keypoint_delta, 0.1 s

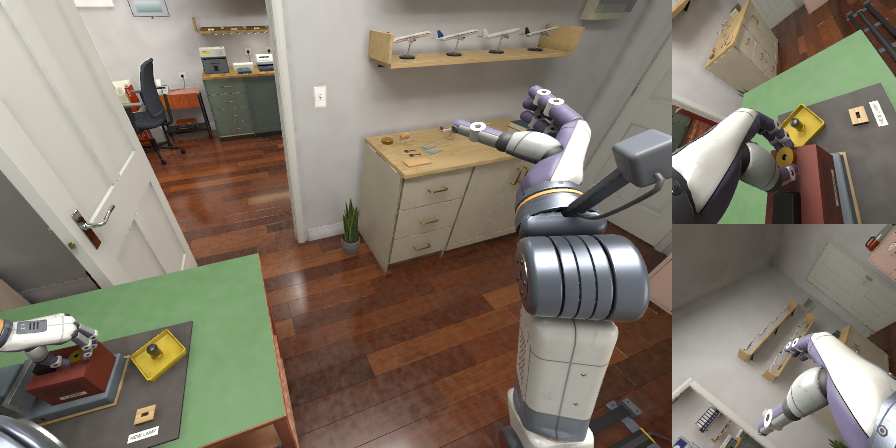R 210 113 363, -42 -17 89, 90 -20 39, 96, tips 15 -12 123, 21 106 124, 4 106 125, -13 107 122, -28 104 102. L -579 620 289, -1 100 0, -78 -1 -63, 20, tips 15 -27 124, 24 -61 125, 6 -64 125, -10 -43 56, -22 -42 51. Base. Camera 778, 0 63 77, 100 0 0

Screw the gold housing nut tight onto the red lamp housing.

R500500500 L500501499508500520495500479t502481494i499508497m500510496r500500501l501501500 B500500500
